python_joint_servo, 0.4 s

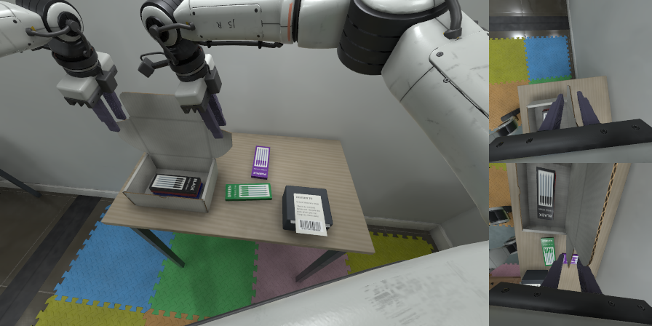R joints 107 2 -106 62 -80 93 -10, 551 -50 217, 9 -23 -97, 92 -36 17, 34. L joints 103 24 -103 59 -89 82 -73, 652 228 215, 22 12 -97, 93 -32 17, 34. Torso joints 363. Base. Head -14 50. Camera 145 -19 547, 62 -16 -77, -24 -97 0
right.servo_j([1.859, 0.028, -1.857, 1.083, -1.388, 1.620, -0.179])
right.gripper.move(0.034)
left.servo_j([1.791, 0.415, -1.806, 1.033, -1.552, 1.437, -1.276])
left.gripper.move(0.034)
torso.move(0.363)
base.move(0.000, 0.000, 0.000)
head.move(-0.245, 0.874)

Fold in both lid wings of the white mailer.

right.servo_j([1.845, 0.047, -1.869, 1.154, -1.406, 1.589, -0.126])
right.gripper.move(0.000)
left.servo_j([1.773, 0.450, -1.815, 1.089, -1.569, 1.411, -1.249])
left.gripper.move(0.000)
head.move(-0.244, 0.874)
